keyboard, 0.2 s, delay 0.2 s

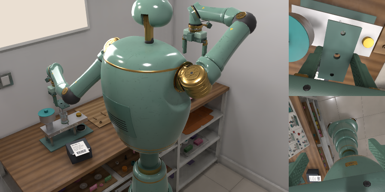R 235 531 1388, 0 100 0, 68 0 -74, 110. L -523 863 1502, 0 100 0, 74 0 67, 51. Base. Camera 1113, -1 48 87, 100 3 0

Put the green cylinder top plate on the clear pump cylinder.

L> f4 x7
